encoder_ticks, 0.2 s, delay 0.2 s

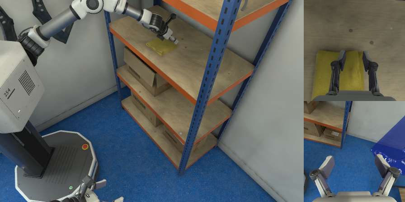R joints 138 43 112 86 -26 -1, 598 -322 934, 63 57 -52, 76 -57 30, 96. L joints 125 22 62 123 33 65, 758 556 997, 46 47 -76, 72 -70 0, 43. Torso joints 602. Camera 761 -547 1763, -7 63 -78, 99 12 1
3624,2542,3325,3028,1753,2033,96,3469,2299,2756,3453,2423,2784,43,602

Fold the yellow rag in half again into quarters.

3624,2542,3326,3029,1753,2032,96,3438,2291,2748,3430,2418,2798,34,602
